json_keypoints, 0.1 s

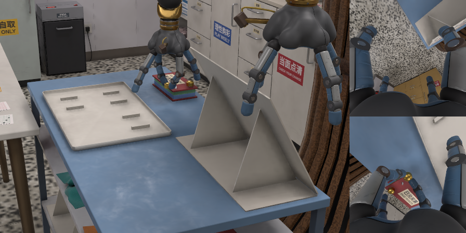R 462 -306 71, 2 0 -100, 9 -100 0, 18, tips 0 -20 177, 126 0 173, 0 18 176, -117 0 176. L 612 451 299, 0 0 -100, 0 -100 0, 195, tips 0 110 179, 110 0 179, 0 -110 179, -110 0 179. Base. Camera 1330 1234 689, -46 -80 -38, -87 50 1
{"right": {"points": [460.3, -306.1, 191.1, 460.6, -287.3, 71.1, 464.2, -325.3, 71.2], "thumb": [0.0, -19.6, 176.6], "index": [125.5, 0.0, 172.8], "middle": [0.1, 18.1, 175.9], "ring": [-117.0, 0.0, 176.1]}, "left": {"points": [612.2, 450.8, 419.2, 612.0, 343.2, 299.1, 612.0, 558.6, 299.3], "thumb": [0.0, 109.7, 178.8], "index": [109.8, 0.0, 178.8], "middle": [0.0, -109.8, 178.8], "ring": [-109.8, 0.0, 178.8]}, "base": [0.0, 0.0, 0.000]}

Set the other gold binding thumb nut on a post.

{"right": {"points": [431.4, -323.9, 189.3, 429.5, -311.9, 69.3, 432.9, -335.0, 69.2], "thumb": [0.0, -4.9, 168.3], "index": [121.9, 0.0, 174.9], "middle": [-0.3, -1.9, 164.1], "ring": [-116.5, 0.0, 176.3]}, "left": {"points": [612.1, 451.1, 418.9, 612.0, 343.5, 298.9, 612.0, 558.9, 299.0]}, "base": [0.1, 0.0, 0.000]}
